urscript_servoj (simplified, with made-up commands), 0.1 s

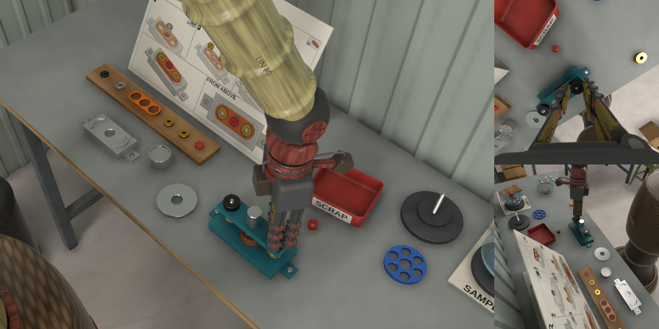R joints 3 13 38 101 1 28 -164, 515 -25 90, 0 0 -100, -35 -94 0, 28. Torso joints 260. Camera 176 -401 867, 37 52 -77, 84 -54 4
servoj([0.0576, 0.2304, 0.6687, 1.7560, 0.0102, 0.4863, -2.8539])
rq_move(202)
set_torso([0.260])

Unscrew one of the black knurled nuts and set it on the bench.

servoj([0.0563, 0.2295, 0.6695, 1.7567, -0.0019, 0.4844, -2.8862])
rq_move(173)
